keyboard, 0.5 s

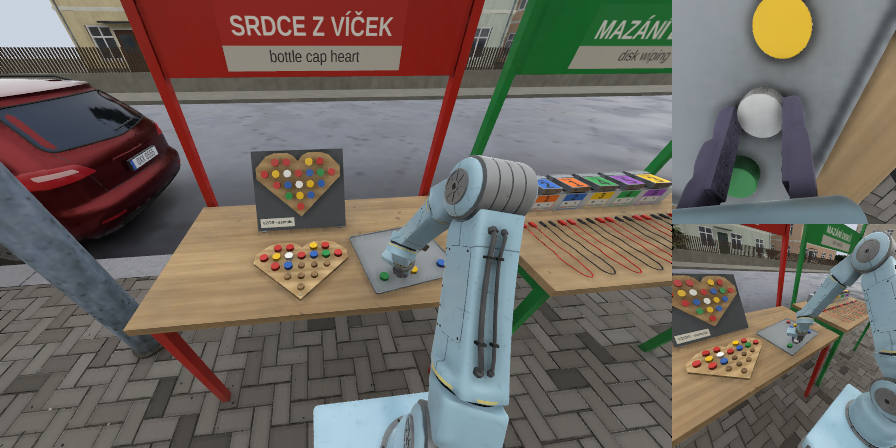R 245 633 521, 25 94 24, 71 -1 -70, 30. Base. Camera 658, 0 62 79, 100 0 0

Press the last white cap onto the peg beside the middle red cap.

> a37 r41 w4 x29
